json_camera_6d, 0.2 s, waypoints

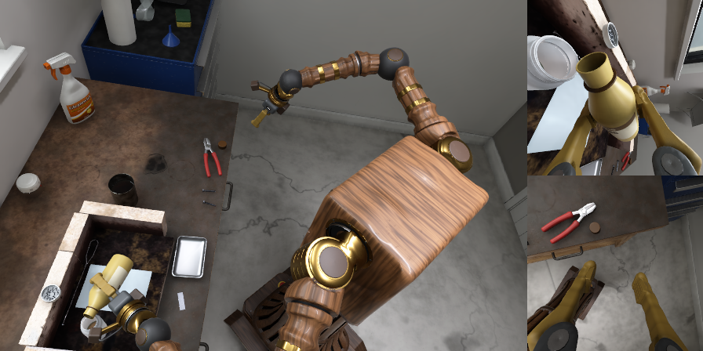R -6 -204 1283, -42 36 83, 52 -65 55, 59. L -390 275 911, -75 -31 59, -19 -74 -64, 51. Camera 1992, 14 -57 -81
{"right": {"position": [-0.006, -0.204, 1.283], "rotation": [-0.742, -0.665, -0.086, 0.521, -0.652, 0.551], "gripper": 0.059}, "left": {"position": [-0.390, 0.275, 0.911], "rotation": [-0.636, 0.590, -0.498, -0.190, -0.745, -0.640], "gripper": 0.051}}

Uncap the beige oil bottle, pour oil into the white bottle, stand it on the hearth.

{"right": {"position": [-0.006, -0.204, 1.283], "rotation": [-0.742, -0.665, -0.086, 0.521, -0.652, 0.551], "gripper": 0.059}, "left": {"position": [-0.389, 0.273, 0.909], "rotation": [-0.642, 0.612, -0.462, -0.200, -0.715, -0.670], "gripper": 0.042}}
